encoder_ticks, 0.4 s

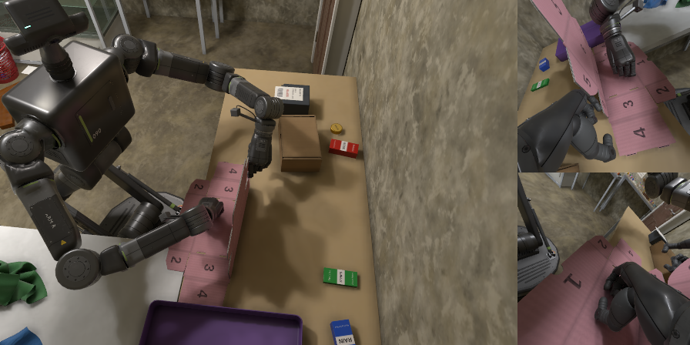R joints 63 33 -74 91 95 -66 -62, 430 -50 -4, 5 2 -100, -31 95 0, 5, tips 17 31 104, 19 60 104, 7 43 73, -10 41 65, -21 39 58. L joints 59 36 -47 85 86 -86 -25, 488 150 80, -27 1 -96, -38 92 11, 31, tips 16 -16 108, 15 -80 110, 6 -43 74, -10 -40 66, -21 -39 59. Torso joints 270. Base. Camera 791 -513 1053, -22 54 -81, 92 39 1
2761,2420,1208,3079,3127,1300,1347,5,17,31,104,19,60,104,7,43,73,-10,41,65,-21,39,58,2717,2452,1513,3011,3027,1072,1762,31,16,-16,108,15,-80,110,6,-43,74,-10,-40,66,-21,-39,59,270,0,0,2048

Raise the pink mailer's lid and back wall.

2754,2417,1202,3072,3121,1305,1343,9,17,30,106,17,65,108,7,43,72,-10,41,64,-21,39,58,2674,2546,1570,3020,3106,1041,1805,33,15,-14,109,15,-80,110,6,-43,74,-10,-40,66,-21,-39,59,269,0,0,2048
